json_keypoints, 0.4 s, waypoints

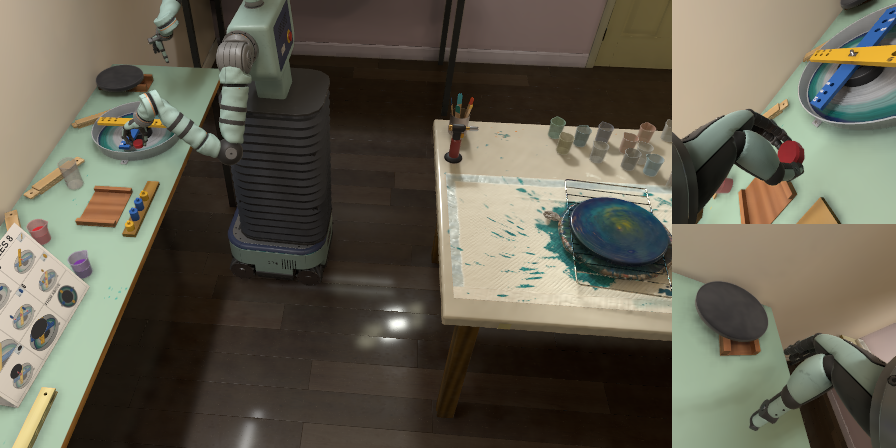R 475 -140 165, 0 1 -100, 71 -70 0, 81, tips 13 -10 103, 18 89 104, 3 90 105. L 367 399 143, 0 0 -100, -100 6 0, 28, tips 13 -19 104, 17 -59 105, 3 -59 105. Base. Camera -535 1916 1376, 10 -70 -71, -99 -14 0
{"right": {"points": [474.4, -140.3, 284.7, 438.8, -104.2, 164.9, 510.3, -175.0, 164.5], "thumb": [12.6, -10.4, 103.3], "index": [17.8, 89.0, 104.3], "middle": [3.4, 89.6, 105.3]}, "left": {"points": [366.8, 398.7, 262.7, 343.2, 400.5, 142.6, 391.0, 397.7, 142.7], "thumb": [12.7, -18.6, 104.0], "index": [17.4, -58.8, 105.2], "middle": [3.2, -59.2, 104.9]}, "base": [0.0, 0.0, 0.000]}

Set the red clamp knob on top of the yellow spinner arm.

{"right": {"points": [474.5, -140.3, 284.9, 438.8, -104.2, 165.1, 510.3, -174.9, 164.7]}, "left": {"points": [432.9, 272.0, 261.1, 418.2, 266.0, 141.1, 448.6, 278.4, 141.2], "thumb": [15.5, -44.3, 95.2], "index": [16.8, -40.8, 99.8], "middle": [3.6, -51.4, 102.6]}, "base": [0.0, 0.2, 0.000]}
